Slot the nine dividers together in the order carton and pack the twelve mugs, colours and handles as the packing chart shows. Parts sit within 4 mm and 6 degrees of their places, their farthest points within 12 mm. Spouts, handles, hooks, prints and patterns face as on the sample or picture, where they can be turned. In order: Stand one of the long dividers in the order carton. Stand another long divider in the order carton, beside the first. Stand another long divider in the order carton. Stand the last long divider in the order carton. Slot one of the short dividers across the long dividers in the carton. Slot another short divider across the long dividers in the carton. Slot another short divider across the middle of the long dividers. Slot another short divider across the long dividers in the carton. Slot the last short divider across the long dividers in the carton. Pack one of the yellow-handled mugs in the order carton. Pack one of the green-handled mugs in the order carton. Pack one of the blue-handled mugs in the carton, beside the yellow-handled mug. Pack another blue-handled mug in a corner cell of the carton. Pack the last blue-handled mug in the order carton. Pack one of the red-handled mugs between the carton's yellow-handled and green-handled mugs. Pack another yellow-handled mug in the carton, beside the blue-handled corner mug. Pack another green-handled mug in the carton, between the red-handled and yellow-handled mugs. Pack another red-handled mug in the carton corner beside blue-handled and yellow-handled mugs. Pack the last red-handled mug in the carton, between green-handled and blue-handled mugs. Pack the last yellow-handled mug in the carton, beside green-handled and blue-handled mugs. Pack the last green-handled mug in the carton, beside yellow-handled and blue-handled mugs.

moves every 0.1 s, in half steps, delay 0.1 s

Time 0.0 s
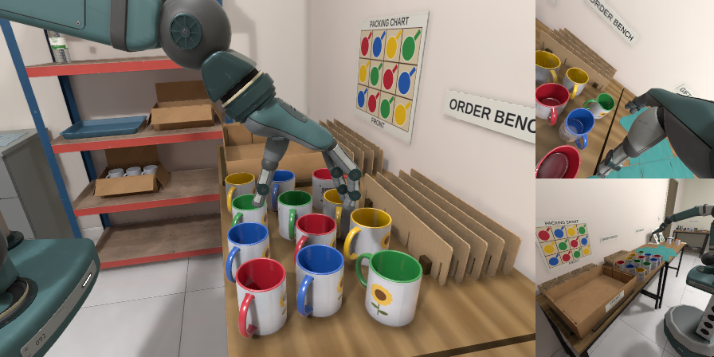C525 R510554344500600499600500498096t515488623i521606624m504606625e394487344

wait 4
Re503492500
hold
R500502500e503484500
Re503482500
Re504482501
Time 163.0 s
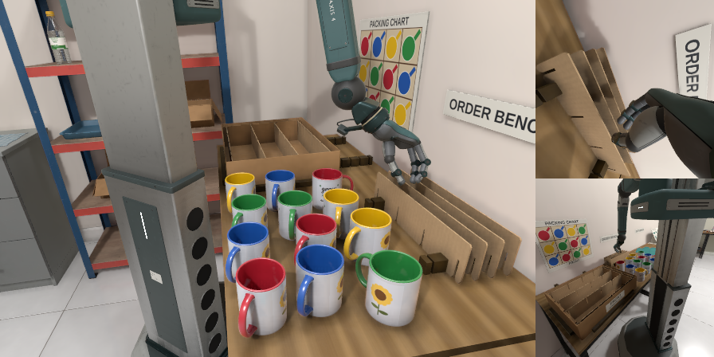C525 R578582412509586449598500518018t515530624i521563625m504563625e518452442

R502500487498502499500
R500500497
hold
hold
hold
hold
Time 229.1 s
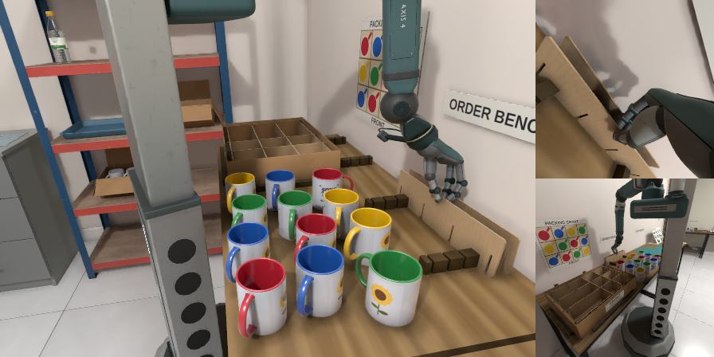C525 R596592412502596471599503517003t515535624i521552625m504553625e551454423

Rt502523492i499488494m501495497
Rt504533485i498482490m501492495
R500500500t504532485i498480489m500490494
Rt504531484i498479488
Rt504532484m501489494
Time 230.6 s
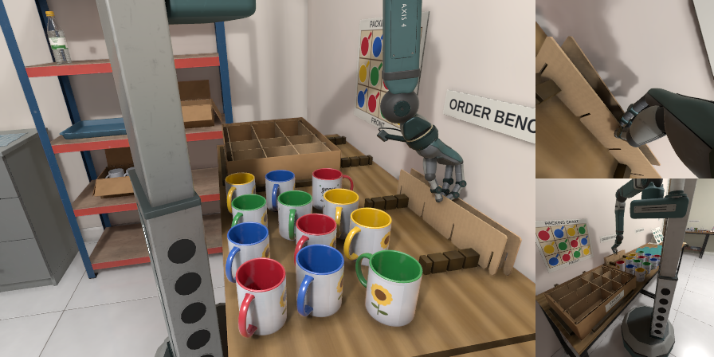C525 R596590412501596471599503517000t515540624i521551625m503552624e551449423

R501414498
R500408500
R500412500
R499424502
R498450513499498502500
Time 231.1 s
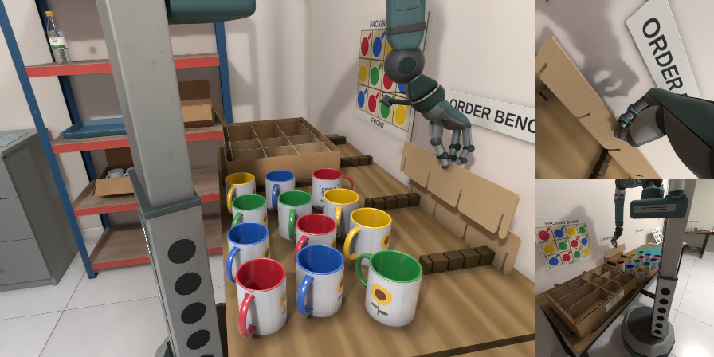C525 R596569412502596471599503517000t515540624i521551625m503552624e549431423

R495476531500494500500
R489492562500488500500
R483498590500480500500
R475500604500478500500
R470502607500476500500
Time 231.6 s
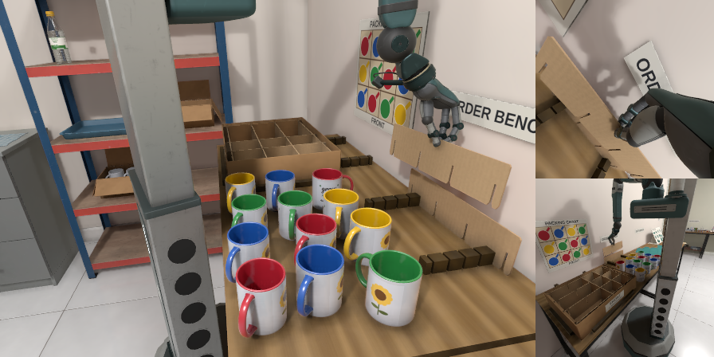C525 R593562428505596471596503528000t515540624i521551625m503552624e549423434

R466502607501476498500
R463500604501476498500
R459500602501476498500
R457500598501476498500
R453502594500476500500
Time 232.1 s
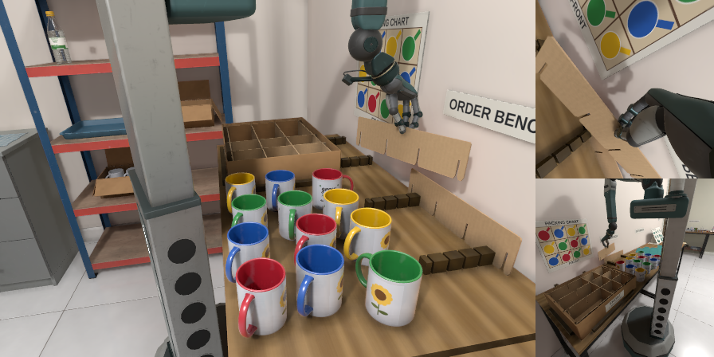C525 R584562452512595473588502547000t515540624i521551625m503552624e549422449

R452502591500476500500
R452500589501476498500
R451500586501476498500
R450500585500476500500
R449502582500476500500
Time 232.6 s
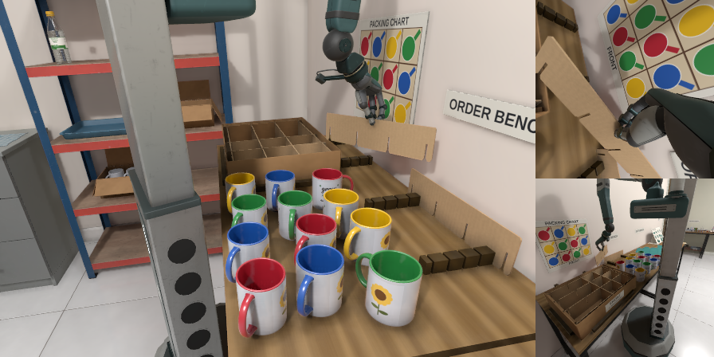C525 R571562476519595477575501566000t515540624i521551625m503552624e545422468

R450500580501476498500
R449500579501476498500
R447500578503476500500
R446500577503476500500
R447500575500476500500i497477486m502488493
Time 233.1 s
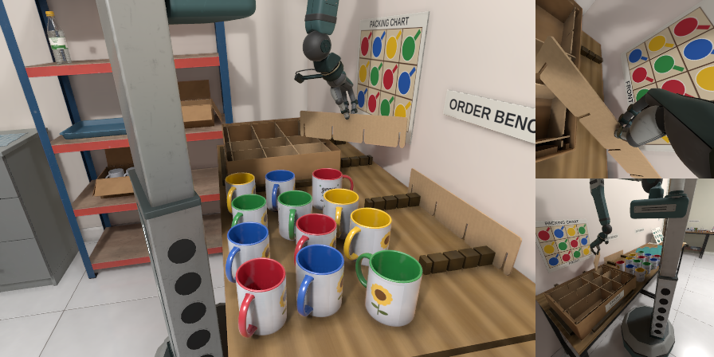C525 R558562497525595482558500581000t515540624i521551625m503552624e537423485

R447500575500476500500
R447500575503476500500
R444500576503476500500
R442500574503476500500
R441500573502476501500
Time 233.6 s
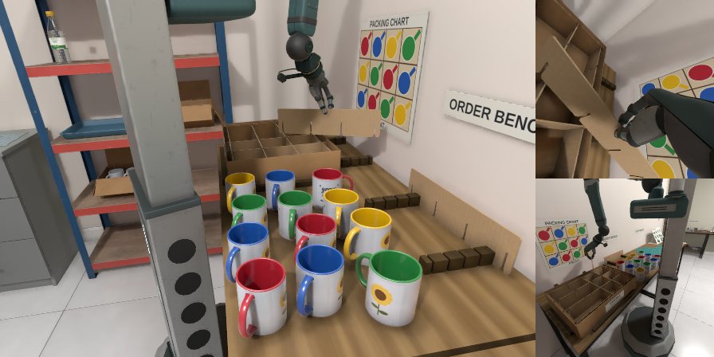C525 R542562519529595490536499593000t515540624i521551624m501551624e522423502

R438500574502476501500
R437500575503476500500
R432500574503476500500
R429500572500476500500
R428500571500476500500
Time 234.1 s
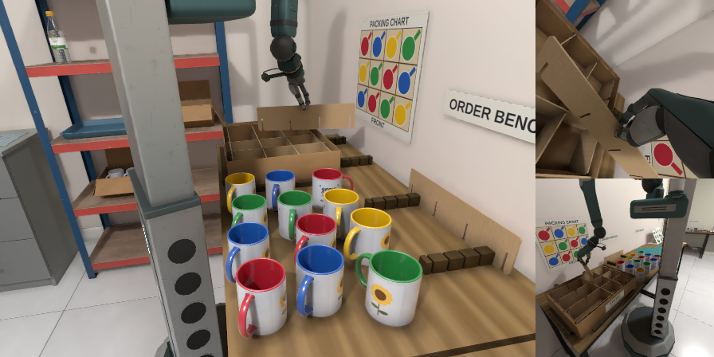C525 R527562537531595497517498599000t515540624i521551624m502551624e510424511

R423500570503476500500
R417500568503476500500
R414500566502476501500
R419500559502478501500
R426500550502482501500
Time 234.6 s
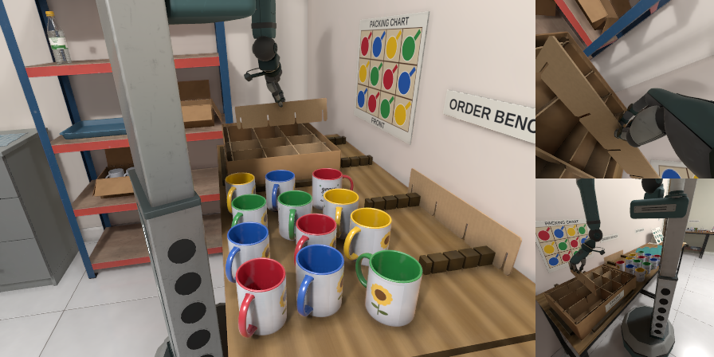C525 R506563556531595505494497600000t515540624i521551624m502551624e493424519

R447500531502486501500
R470498517t504534482m504488493
hold
R496500502500498500500
hold
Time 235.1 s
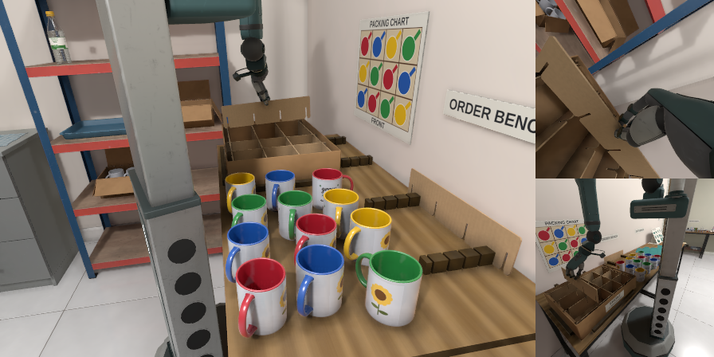C525 R495562563530595509484496599000t514540624i521551624m501551624e485425521

hold
R500506503494500501500
R502514504489500502500
R501516506489498502500
R499514504489498502500
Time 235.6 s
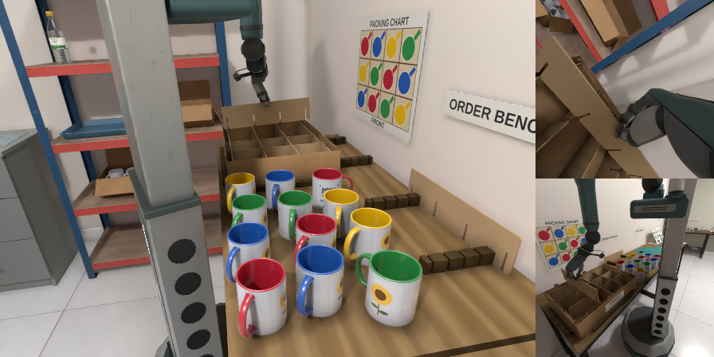C525 R494564564530595505483500598000t514540624i521551624m501551624e485425522

R499518502t504534481m504487492
R500526500
R500536500
R500544500
R500548500
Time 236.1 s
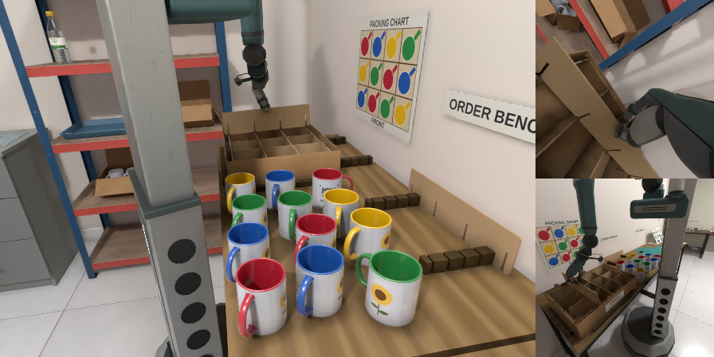C525 R494571564529596500482505598000t514540624i521551624m501551624e485431523

R501546498
R500538497
R501530496502502501500
R502520497506504502500
R502514494509506502500
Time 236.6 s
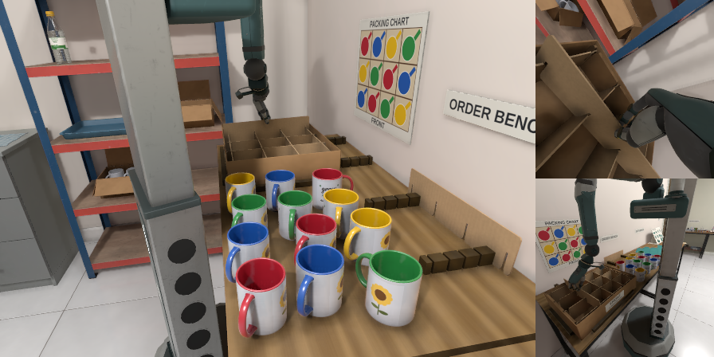C525 R494582564529596500483505598000t514539624i521551624m501551624e485442524

R502508494506504502500
hold
Ri498477487m504486491
hold
R500504497503500500500
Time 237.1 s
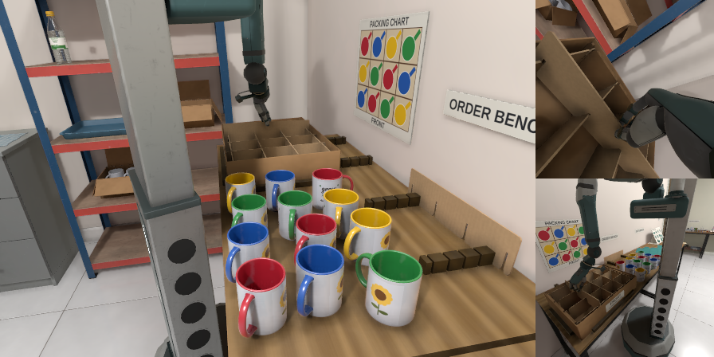C525 R495583564528596504485500599000t514540623i521550624m502552624e486444524

R498506496508498496500m502487493
R498510493514498495500
R498520493510498497500
R498528496t504533482i499477487m499489494
R498538499
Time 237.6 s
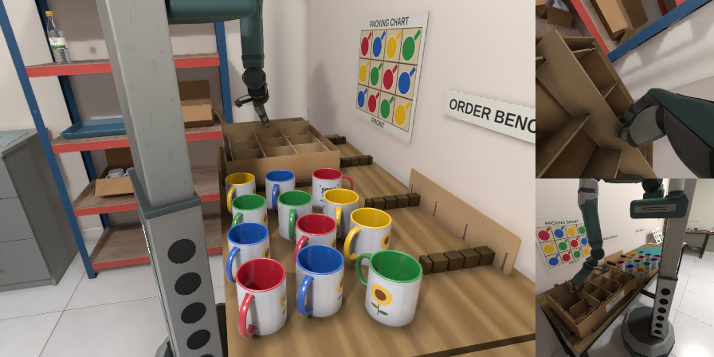C525 R494585563530595511484494599000t514540623i520551624m506552625e486448525

R500544497
R500534500t505533482m501487492
R500518500
hold
R501508498500500500500m497492496
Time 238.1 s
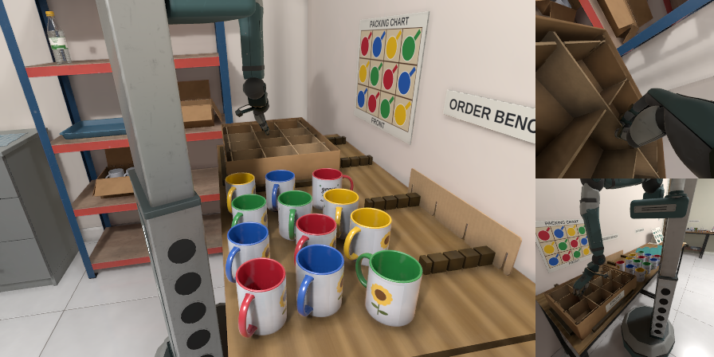C525 R494592563530595511484493598000t515540623i521551624m508552624e486455524

hold
hold
R500508500t502518493i499488495m500495498
Rt501500500i500499500m502499499
Rt501498500i500502500m502501500
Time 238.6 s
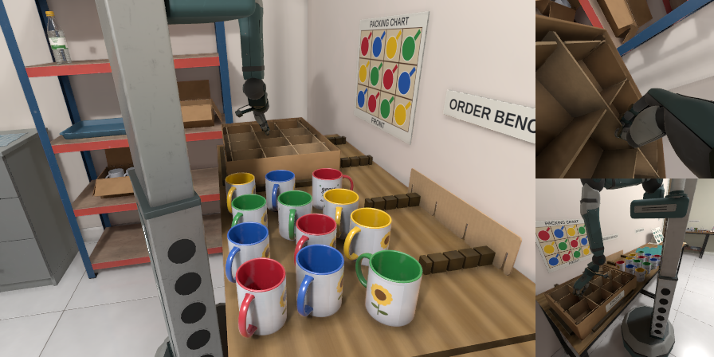C525 R494593563530595512484493598000t514540623i520552625m506553625e486456524

Rt501496500i501504500m502503500
Rt501494500i500508500m501507500
Rt501493501i501509500m499508500
Rt500496501i500506501m499505500
Rm498502500
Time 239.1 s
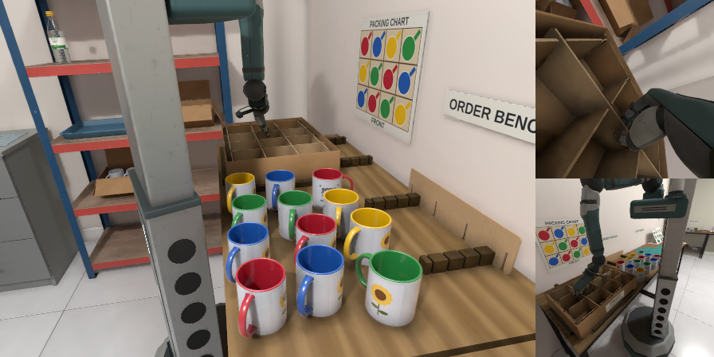C525 R494594563530595511484493599010t515534624i521558625m508560625e486456524

Rm498500500
Rm498500500
hold
hold
R500490500
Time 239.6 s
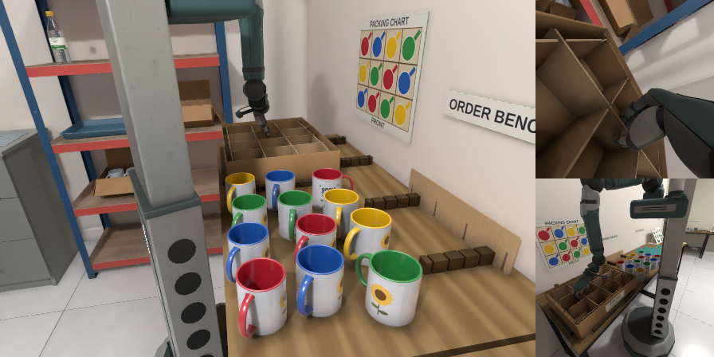C525 R494594563530595511484493598015t515532624i521561626m505561625e486456524

R500474500t500499500i500502500m500502500
R501448498
R502428497
R514434491500504500500t500499500
R530454483499508502500
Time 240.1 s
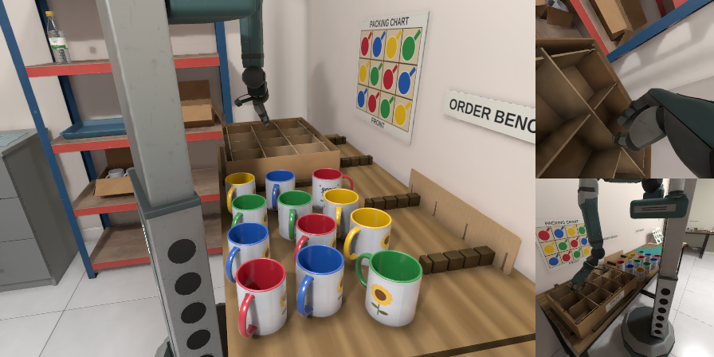C525 R495581563530595511484493599017t515531624i521563626m505563625e486446524

R553478469497514500500
R569494457498518499500
R578502446500520500500
R578504441500522500500
R577504440499522502500
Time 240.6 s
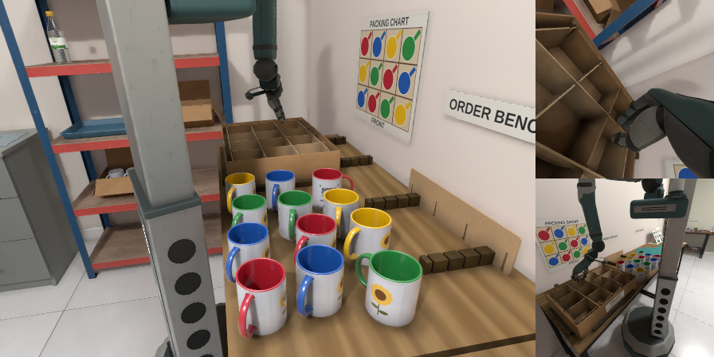C525 R511577552531595506500494600018t515530624i521563626m505563625e497439521

R574502438497522500500
R572502436498522499500
R570502435500522500500
R567502433500522500500
R563502432499522502500
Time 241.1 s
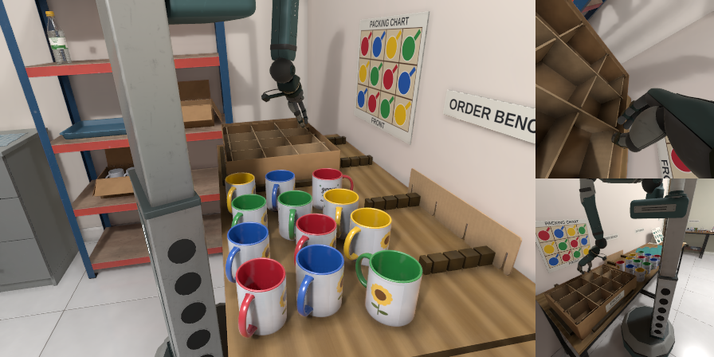C525 R530578536531595498521495598018t515530624i521563626m505563625e513440513

R562504434499522502500
R560502432500522500500
R558502431498522499500
R558502431497522500500
R557502433499522502500
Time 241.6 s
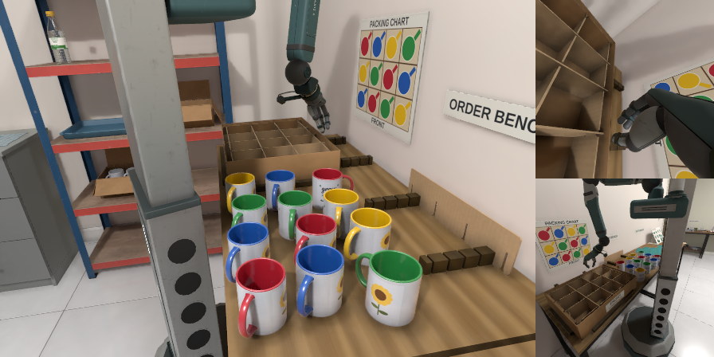C525 R546579518529595491541496591018t515530624i521563626m505563625e527441502

R556502432500522500500
R556502432500522500500
R554502430499522502500
R555502429499522502500
R555502429500522500500
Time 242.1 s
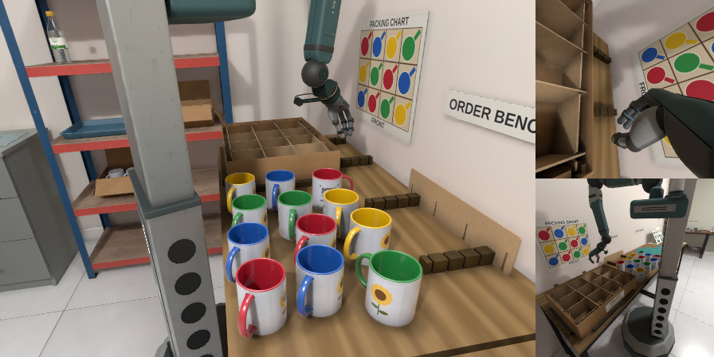C525 R560579500526595484560497580018t515530624i521563626m505563625e539441488

R552502426500522500500
R553502425499522502500
R554502423499522502500
R553502422500522500500
R552502419500522500500
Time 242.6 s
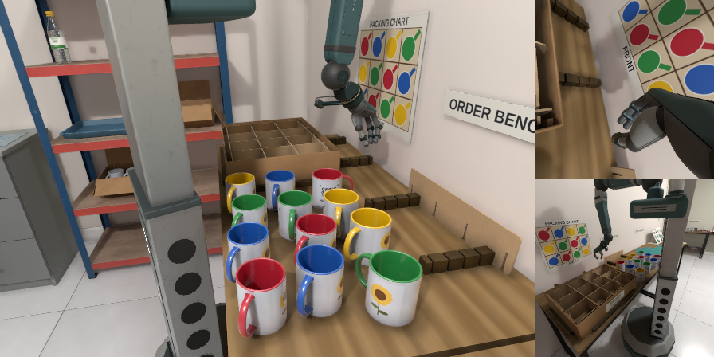C525 R575580480521596479575498566018t515530624i521563626m505563625e547441472

R550502415499522502500
R550502412500522500500
R548502411500522500500
R548502409500522500500
R546502405500522500500
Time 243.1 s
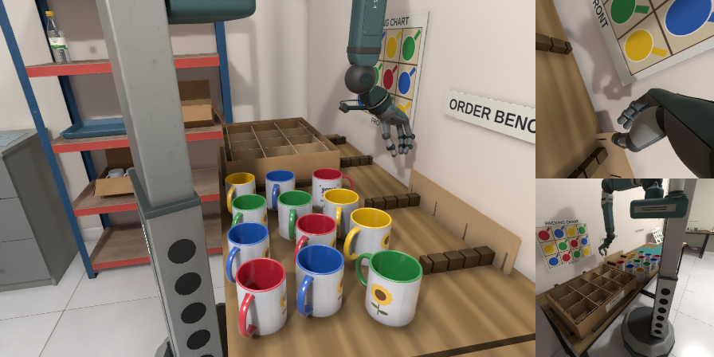C525 R588581457515596475588499548018t515530624i521563626m505563625e552442455

R543502402499522502500
R539502400499522502500
R536502395500522500500
R531502394500522500500
R526502397500520500500
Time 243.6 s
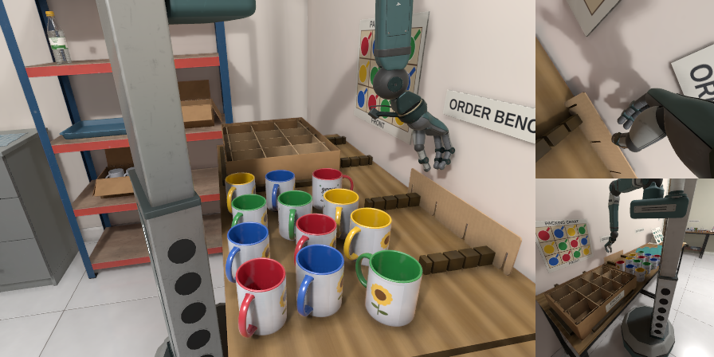C525 R600582428508596472596500526018t515530624i521563626m505563625e553444433

R522500407500518500500
R513498435500512500500
R507498463500506500500
R505500484m499502501
hold
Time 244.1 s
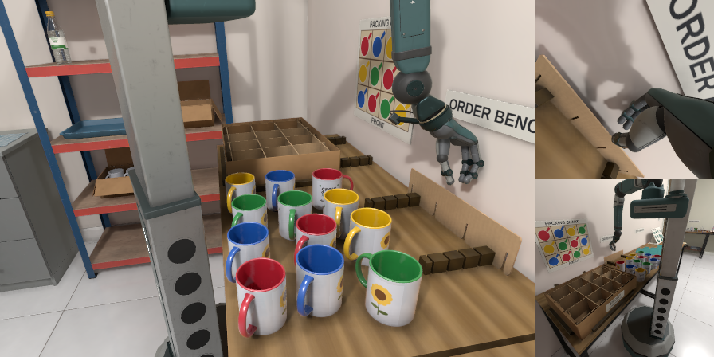C525 R603582413505596472599500517017t515530624i521563626m505562625e551445424

R501500498500500500500
hold
R502502501m500502500
R502518501
R502536501m500503500
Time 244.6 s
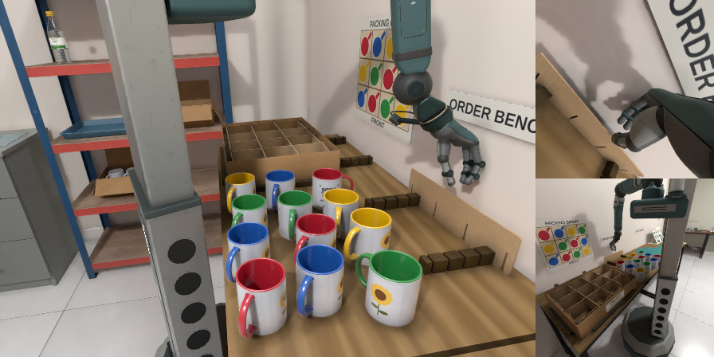C525 R604582413505596472599500516017t515530624i521563626m504562625e551445424

R503544500
R503540500
R503532500
R502522501
R502512501m500504501
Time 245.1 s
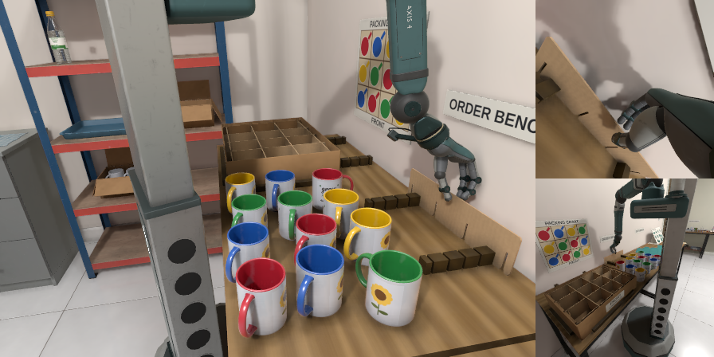C525 R603592413505596472599500516018t515530624i521563626m504563625e551456424

R503504500
hold
Rt500505500i500494500m500497501
Rm500495500
Rt500505500i500494500m500494500
Rt500505500i500493500m500494500
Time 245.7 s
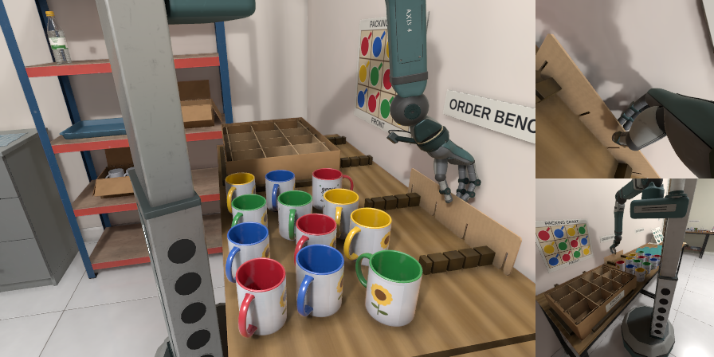C525 R604593413505596472599500516010t515534625i521558626m504560626e551456424

Rt500505500i500494500m500494500
Rt500505500i500494500m500494500
Rt500505500m500495499
Rt502513495i499489495m500496497
Rt504527487i498481491m501492495
